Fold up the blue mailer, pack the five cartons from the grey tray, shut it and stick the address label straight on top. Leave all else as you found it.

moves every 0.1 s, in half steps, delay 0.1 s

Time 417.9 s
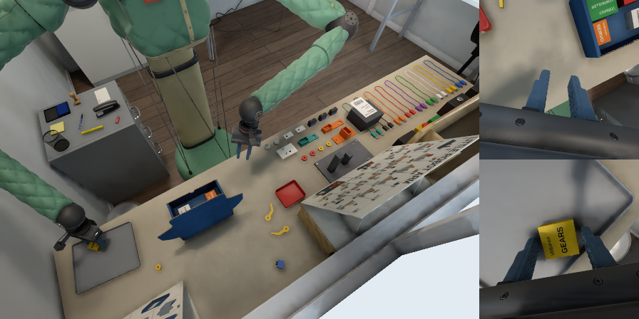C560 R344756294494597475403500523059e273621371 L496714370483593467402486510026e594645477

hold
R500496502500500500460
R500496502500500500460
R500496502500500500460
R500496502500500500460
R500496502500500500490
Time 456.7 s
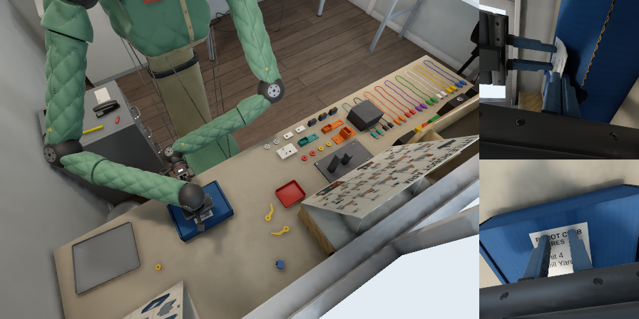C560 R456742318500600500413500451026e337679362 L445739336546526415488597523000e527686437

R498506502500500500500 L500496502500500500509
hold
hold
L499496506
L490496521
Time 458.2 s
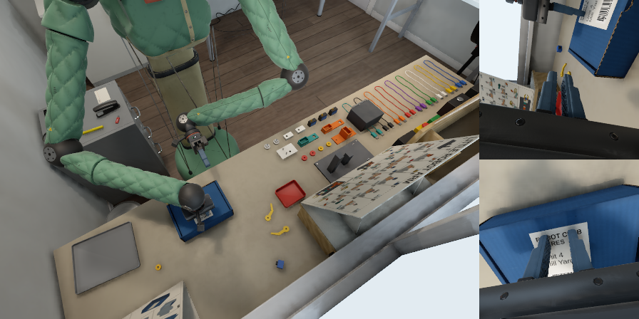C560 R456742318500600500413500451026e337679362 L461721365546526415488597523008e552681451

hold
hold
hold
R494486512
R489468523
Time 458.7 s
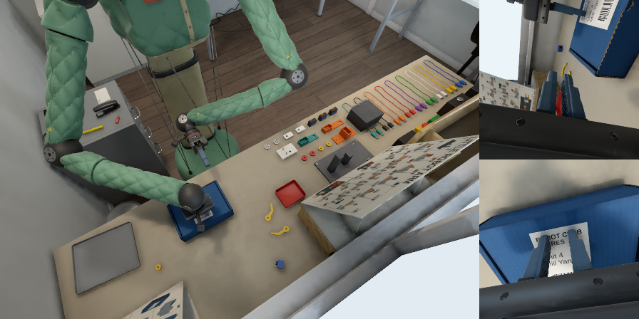C560 R456742318500600500413500451026e337679362 L460721365546526415488597523008e551681451

R479470542
R472488556
R477510542
R490522521
R501526506
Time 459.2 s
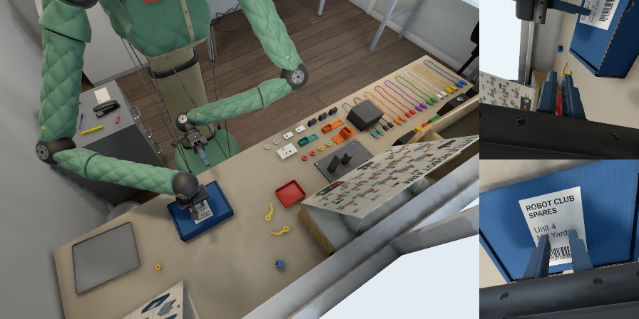C560 R450740327500600500413500451026e330678364 L460721365546526415488597523008e552681451

R502516502
R497486507
R491466516
R482468537e479488499
R473488551
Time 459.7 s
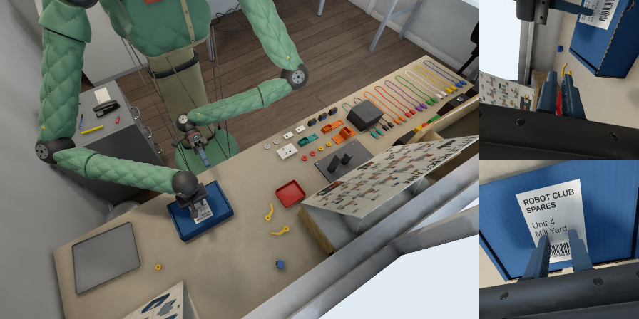C560 R449738329500600500413500451026e329678365 L461721365546526415488597523008e552681451

R478512540
R492524518
R501524506
R502520502
R500510502
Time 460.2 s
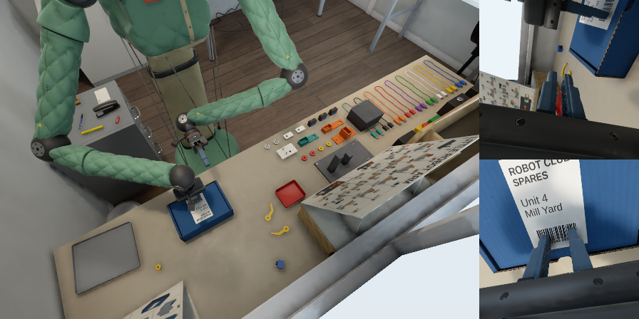C560 R446742336500600500413500451026e324678368 L460721365546526415488597523008e552681451

hold
hold
R498474502500500500540 L508486506500500500540
R494446501500498500540 L517476512500500500540
R473432488497490495540 L524470515500500500540
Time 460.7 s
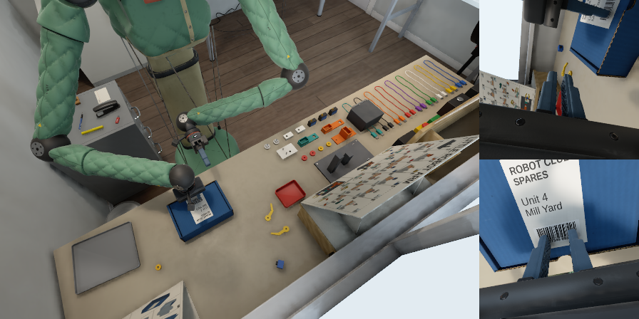C560 R446740335500600500413500451026e324678368 L461720365546526415488597523009e552681451

R444438478496482491536 L524468517500500500540
R421452469495478487500 L520468516498500500530e523482503
R410460463494474483500 L518470516
R407468462494472483500 L522472514500498500500
R409466459494472483500 L522472514
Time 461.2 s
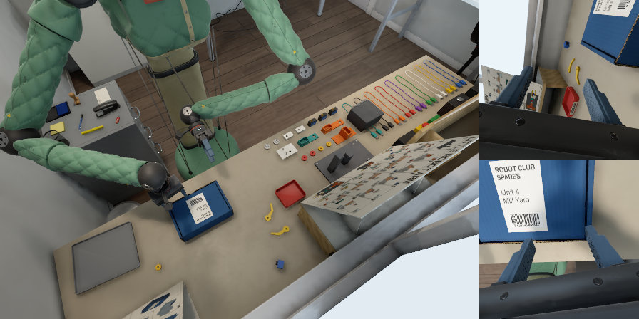C560 R429727328511599496423506436070e305664367 L467713369546526415488597523070e559677453

R411466461494474483500 L516480509
R412466463492474483500
R409464461492472483500
R409466461494472483500
R407464462494474483500
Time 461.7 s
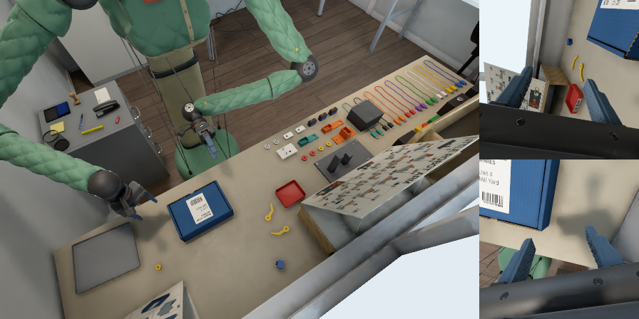C560 R405719317527596495443512419070e281640372 L469710370546526415488597523070e562675455

R414466466492476483500
R444476478495484489500
hold
hold
hold
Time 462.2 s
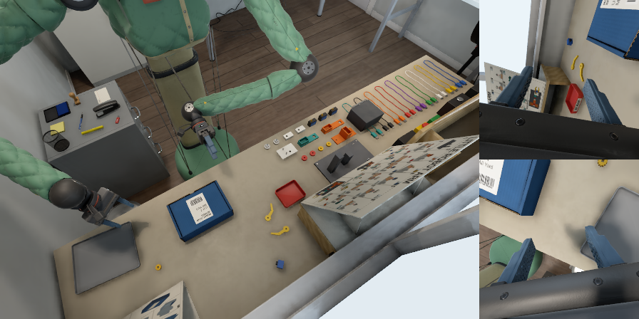C560 R391714311537593497457514411070e269620376 L469710370546526415488597523070e562675456

hold
hold
L497498505
hold
hold
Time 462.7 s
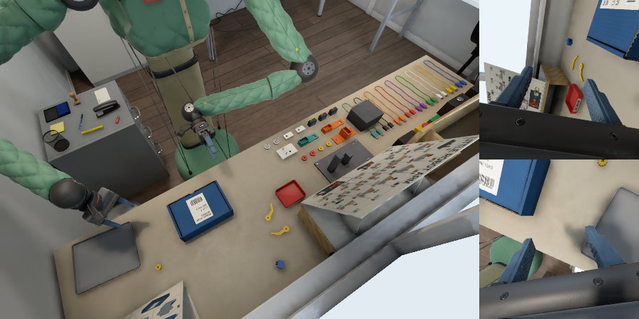C560 R391714311537593497456514411070e269620376 L469710370546526415488597523070e562675455

hold
hold
hold
hold
hold
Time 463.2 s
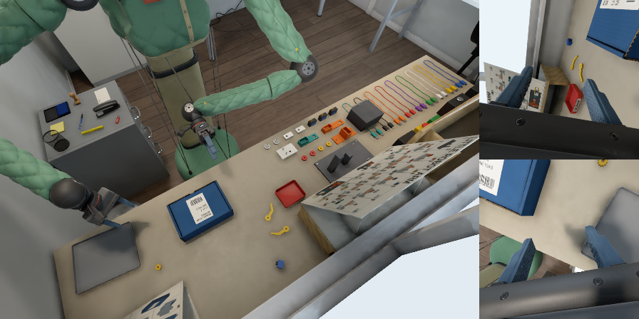C560 R391714311537593497456514411070e269621376 L469710370546526415488597523070e562675455

hold
hold
hold
hold
hold
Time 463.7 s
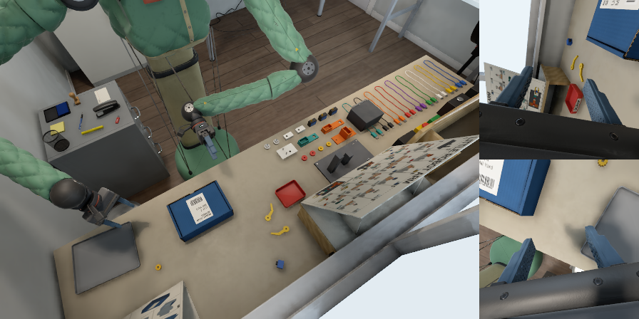C560 R391714311537593497456514411070e269621376 L469710370546526415488597523070e562675455

done
